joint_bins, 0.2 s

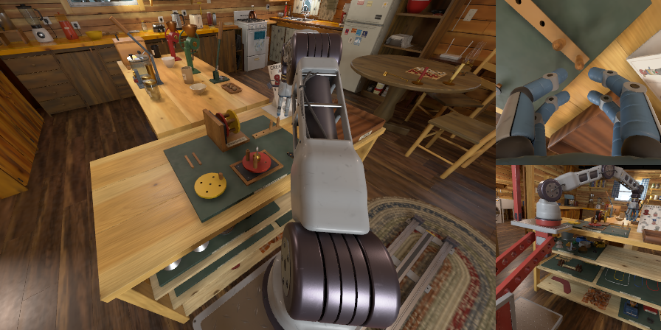R joints 39 60 47 0 73 7, 875 -476 943, 0 0 -100, 70 -71 1, 27, tips 18 -21 147, 18 21 146, -18 21 146, -18 -21 147. Torso joints 410. Base. Head -34 44. Camera 279 144 1385, 59 -40 -70, -56 -83 0

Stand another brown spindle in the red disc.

128 131 130 128 123 128 55 128 128 128 128 128 128 128 128 128 128 128 128 128 128 128 128 128 128
